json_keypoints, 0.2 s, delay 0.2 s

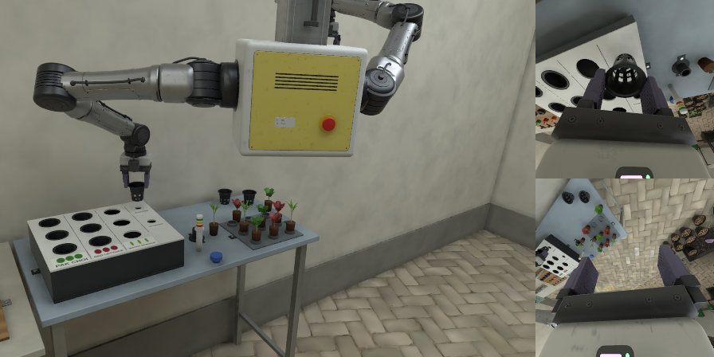R 545 -248 654, 0 0 -100, 0 -100 0, 94. L 341 433 189, 2 0 -100, -8 -100 0, 55. Base. Camera -1066 306 706, 92 -22 -33, -20 -98 7
{"right": {"points": [544.8, -248.2, 774.0, 544.8, -191.2, 654.0, 544.9, -305.2, 654.0]}, "left": {"points": [338.8, 433.7, 308.7, 337.7, 395.8, 188.8, 344.1, 470.9, 188.7]}, "base": [0.0, 0.0, 0.000]}

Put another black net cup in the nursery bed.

{"right": {"points": [544.7, -248.1, 774.0, 544.8, -191.1, 653.9, 544.8, -305.1, 654.0]}, "left": {"points": [305.4, 505.7, 308.9, 304.4, 468.9, 188.9, 310.6, 542.2, 188.9]}}
